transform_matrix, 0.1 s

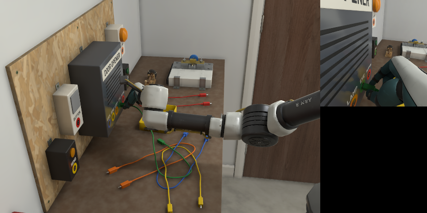R 518 -693 127, 56 -36 -75, -25 -93 26, 0, tips 15 36 124, 16 57 125, 6 45 63, -10 43 56, -22 42 51. Base. Camera 466 362 700, -6 -87 -49, -100 7 -2
matrix: 0.794 -0.247 0.556 0.518 -0.038 -0.932 -0.359 -0.693 0.607 0.264 -0.750 0.127; gripper: 0.000; thumb: 0.015 0.036 0.124; index: 0.016 0.057 0.125; middle: 0.006 0.045 0.063; ring: -0.010 0.043 0.056; little: -0.022 0.042 0.051
base: 0.000 0.000 0.000

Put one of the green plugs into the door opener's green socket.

matrix: 0.792 -0.240 0.562 0.527 -0.032 -0.935 -0.353 -0.690 0.610 0.261 -0.748 0.125; thumb: 0.018 0.061 0.113; index: 0.021 0.031 0.112; little: -0.022 0.042 0.052
